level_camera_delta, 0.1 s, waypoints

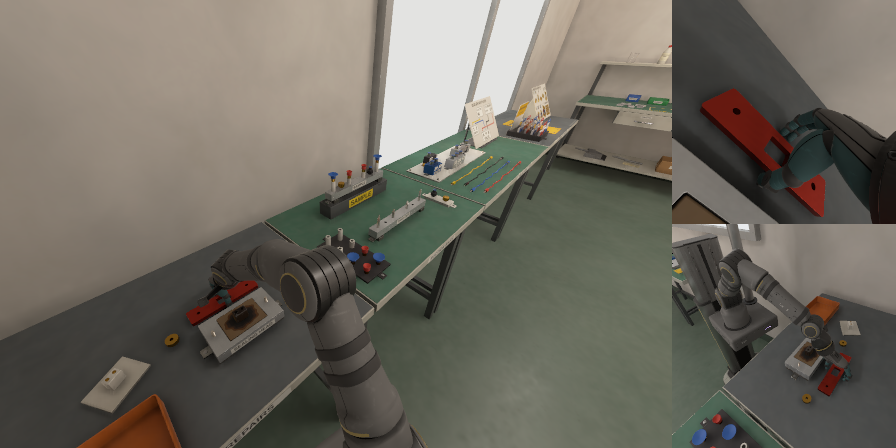R -323 614 502, 0 100 0, -70 0 72, 60, tips 13 3 104, 18 75 105, 3 77 105. Base. Camera 626, 0 58 82, 100 0 0

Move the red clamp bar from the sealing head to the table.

R506452494499500501499t500499500i500500500m500499501 B500499500
